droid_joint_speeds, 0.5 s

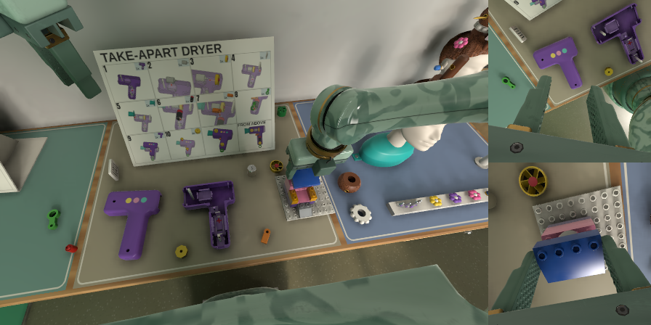R joints 93 51 -102 130 97 -93 109, 391 -190 103, 11 1 -99, 2 -100 -1, 63. L joints 119 42 -84 108 156 -129 74, 441 175 356, 0 0 -100, -67 -74 0, 38. Torso joints 284. Base. Head -9 57. Camera 157 -10 545, 53 -8 -84, -15 -99 0

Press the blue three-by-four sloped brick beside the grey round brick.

[0.07, 0.01, 0.02, 0.03, 0.09, -0.04, 0.02, 0.30, 0.00, 0.00, 0.00, 0.00, 0.00, 0.00, 0.00, 0.65, 0.000, 0.000, 0.000, 0.000, 0.00, 0.00]
